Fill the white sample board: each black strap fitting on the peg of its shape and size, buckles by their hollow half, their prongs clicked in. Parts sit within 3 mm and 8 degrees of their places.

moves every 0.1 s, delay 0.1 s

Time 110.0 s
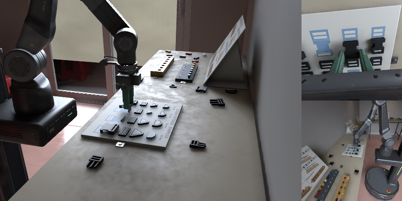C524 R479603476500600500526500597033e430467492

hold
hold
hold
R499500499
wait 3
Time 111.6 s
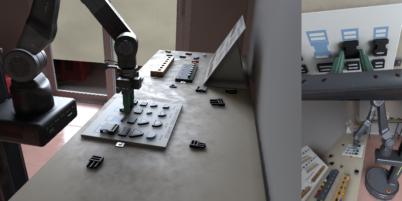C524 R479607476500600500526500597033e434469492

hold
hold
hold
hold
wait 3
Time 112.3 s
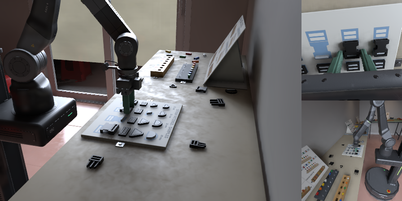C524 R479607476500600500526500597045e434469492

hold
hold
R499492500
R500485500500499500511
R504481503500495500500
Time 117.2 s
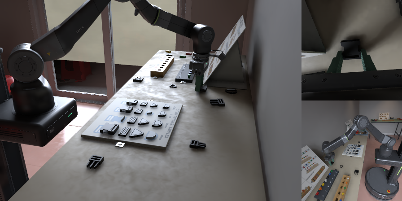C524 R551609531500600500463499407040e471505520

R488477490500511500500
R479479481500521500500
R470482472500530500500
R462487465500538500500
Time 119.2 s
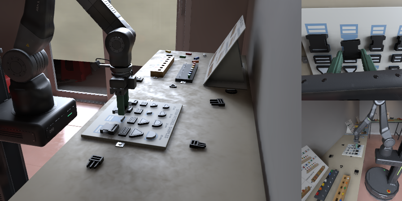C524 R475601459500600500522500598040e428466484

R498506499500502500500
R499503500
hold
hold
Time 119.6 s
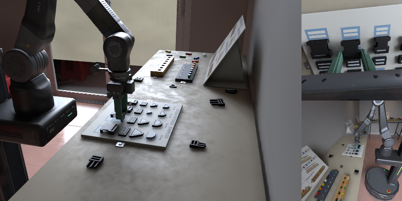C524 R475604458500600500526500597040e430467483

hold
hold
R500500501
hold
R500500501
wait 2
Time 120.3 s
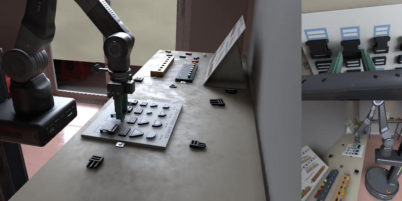C524 R475604459500600500526500597040e430468483

hold
R499500500
R499502500
R500504500
R500505500
R499505500
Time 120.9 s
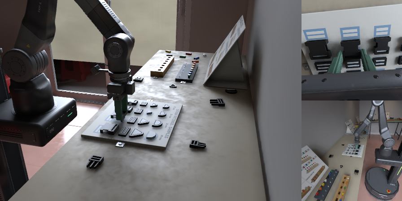C524 R475605459500600500526500597040e431468483

R499505500
R499504500
R499502501
R499501501500500500511
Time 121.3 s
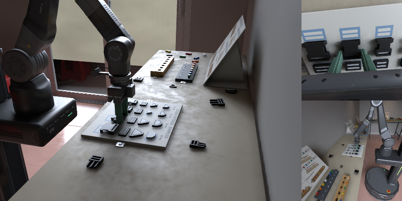C524 R475607459500600500526500597040e433469483

hold
R500500500
hold
hold
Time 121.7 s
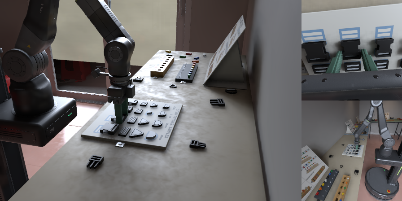C524 R475607459500600500526500597043e434469483

hold
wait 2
R499492500
R500484499500500500492
R504481496500501500500
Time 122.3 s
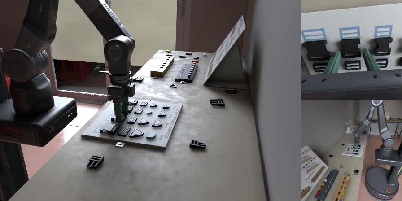C524 R475605459500600500526500597051e433469483

R511482493
R523484486500501500500
R534488478500502500500
R542493472500502500500
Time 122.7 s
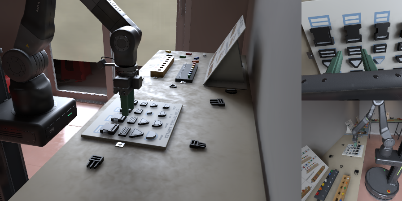C524 R482598454500600500528500596043e430467482

R548496469
R550498468500501500500
R549500468
R549502467
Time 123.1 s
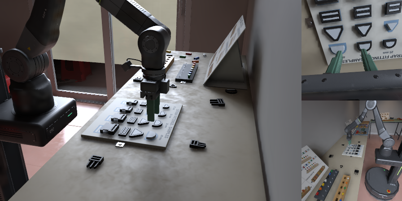C524 R501596442500600500529500596043e442475476

R548503468
R544507471
R537511476
R526513483
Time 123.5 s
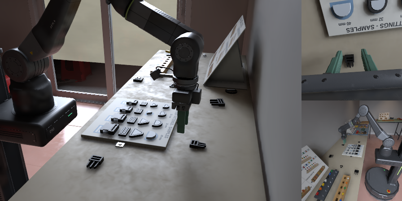C524 R525599427499600501530500596043e457487468

R515513490
R506510496
R501507500
hold
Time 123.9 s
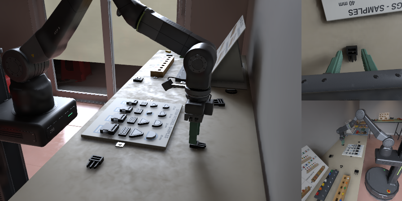C524 R531604423500600500530500596043e464496464

hold
hold
hold
R499505500500501500500
R499510500500502500500
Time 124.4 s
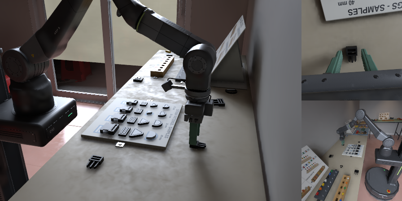C524 R531605423500600500530500596043e464496464

R499511500
R499508500500500500473
R499505500
hold
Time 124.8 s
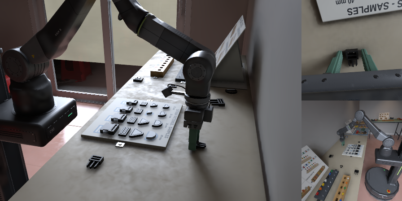C524 R531610423500600500531500595039e466498463

hold
hold
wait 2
R500492501
R499484502
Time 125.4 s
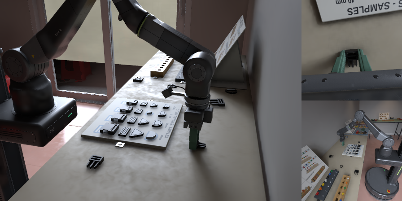C524 R531610423500600500531500595027e466498463

R495478506
R489478511499501500500
R480479522500502500500
R471483533500503500500
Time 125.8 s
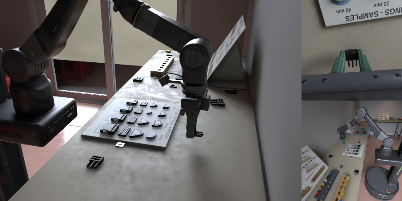C524 R529602425500600500532500595027e462493466

R465488541500503500500
R461493545500503500500
R459497547500503500500
R458499548
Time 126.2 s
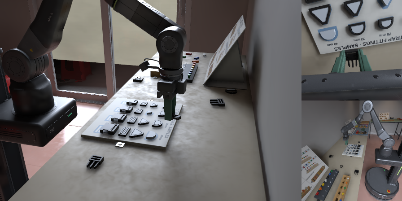C524 R514597442500600499536500593027e450480475

R458500547
R458499547
R459499547501499501500
R459500547501498501500
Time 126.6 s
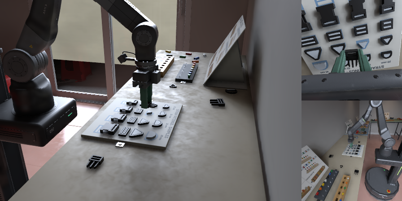C524 R493596466500600499537501593027e436470486

R458502547501496500500
R459504547501495500500
R463508542501495500500
R468512536500494500500
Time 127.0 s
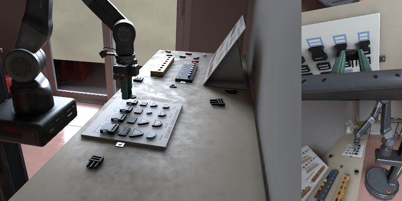C524 R475598486500600500532500595027e423464495

R478513525500495501500
R487513515501497501500
R494512507
R499508502
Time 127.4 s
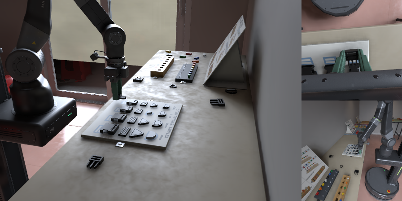C524 R467603495500600499526501597027e421464500

R500504500
hold
hold
R501503499
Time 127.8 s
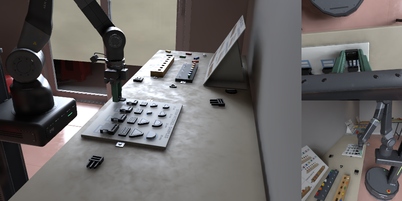C524 R466606496500600500526500597027e424465501

R502505498
R503505498
R505502499
R507500498
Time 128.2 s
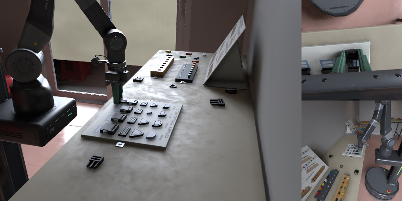C524 R467607495500600500526500597027e426466501

R509500497
R508500497
R507500498
R508500498
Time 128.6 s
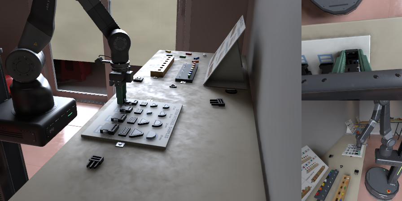C524 R471607494500600500526500597027e428467501

R508500497
R506500498
R503500499
R499500500
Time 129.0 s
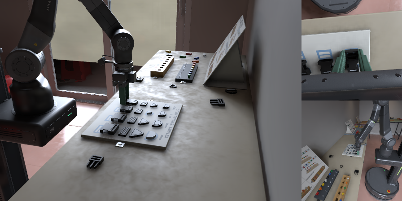C524 R474607494499600500526500597027e430468501

R495500501
R495500501
hold
R496500500500500500500
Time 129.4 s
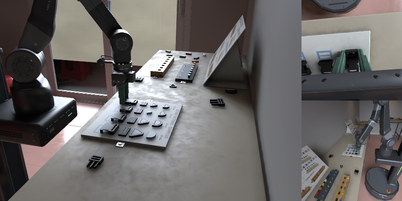C524 R473607494500600500526500597027e429467501

hold
hold
R498500500500500501512
R500500500
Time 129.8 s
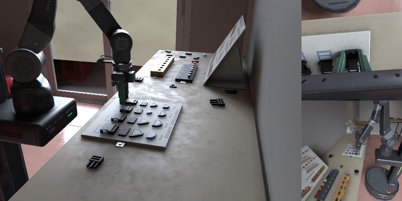C524 R473607494501600500526500597027e429467501

hold
hold
hold
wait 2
R500492500
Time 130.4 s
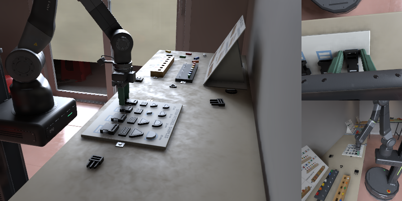C524 R473608494500600500526500597039e430467501

R500484498500500500509
R498481492500504500500
R497482484500509500500
R495485469500517500500
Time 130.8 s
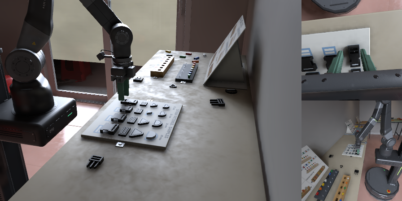C524 R473601492500600500530500595040e424465499

R493488454500525500500
R492492442500532500500
R492496435500536500500
R491499432499537500500
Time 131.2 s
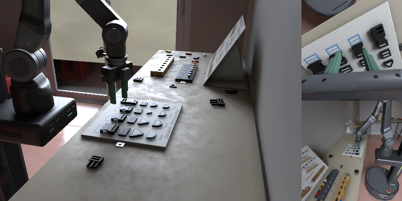C524 R471596470500600501566499576048e419463491

R491500432499537500500
R490500432499536500500
R490500432499536501500
R491502432499535501500
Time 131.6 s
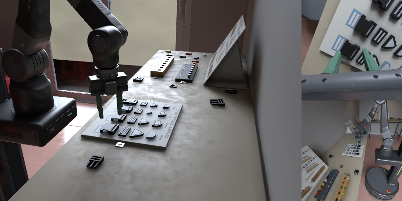C524 R467596441500600501596499529048e422465478

R491504433499532500500
R491508439499528500500
R493512448499524500500
R495514463499517501500
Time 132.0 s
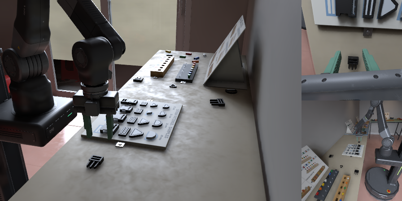C524 R464599413501600501599500483048e426470463

R497514478499510501500
R499511491
R499507497499501500500
R499503500
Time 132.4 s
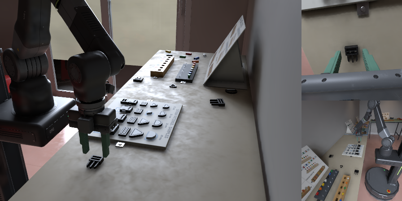C524 R463604404500600501596500471048e430474454

hold
hold
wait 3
R500499502
hold
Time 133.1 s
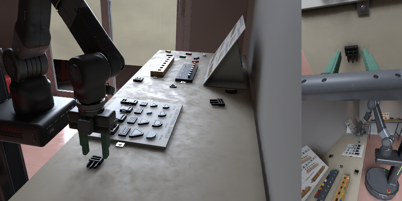C524 R463605404500600500596500471048e431475453

hold
hold
R499505501500499499500
R499510501500498499500
R499511501
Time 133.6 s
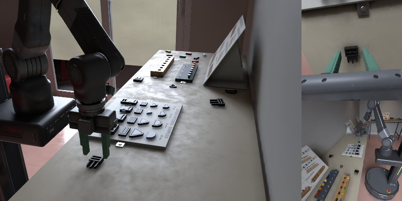C524 R463606404500600500596500471048e431475453

R499508501499500500473
R499505501
R500502501500500500500
hold
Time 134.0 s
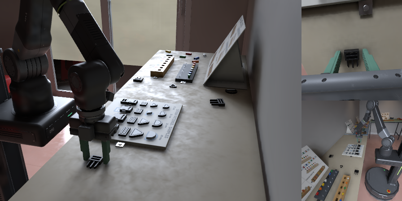C524 R463610404500600500596499472048e433477452

R499499501
hold
hold
hold
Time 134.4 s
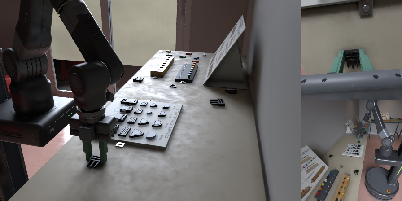C524 R463610404500600500596500472032e433477451

hold
R499492501
R499484502500499500500
R499478507500497500500
R500477514500493500500
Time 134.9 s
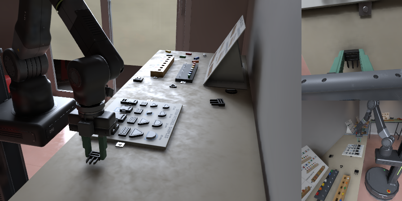C524 R463607405500600500596500473032e431475453

R500480527500487500500
R499483540500480500500
R499488550500474500500
R499494556500471500500
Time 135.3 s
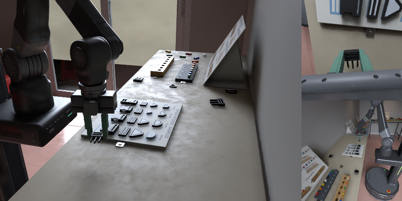C524 R462597418500600500600500497032e425469463

R499498558500469500500
R499499558501467500500
R499499558501465500500
R499500558501464500500
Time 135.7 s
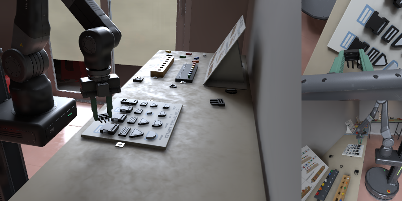C524 R462596444500600499589500545032e419464477

R499502558501464500500
R500505556501464500500
R500509551500466500500
R500512544501470500500
